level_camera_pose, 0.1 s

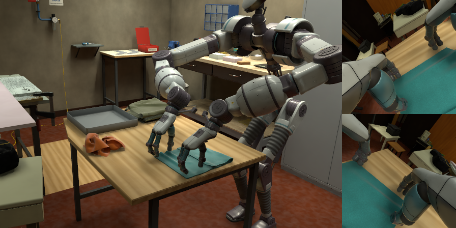R -21 615 1361, 0 100 0, -71 0 -70, 64, tips 21 15 154, 30 100 155, 6 100 154. L 104 616 1216, -1 100 0, 83 1 56, 65, tips 21 -15 153, 30 -100 155, 6 -101 154. Base. Camera 1372, 1 31 95, 100 -3 0
R495654590500600500429500430064t500500500i500500500m500500500 L526654554499600500583501556065t500500500i500500500m500500500 B500500500

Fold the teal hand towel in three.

R495654591500600500428500431064m500501500 Li500499500
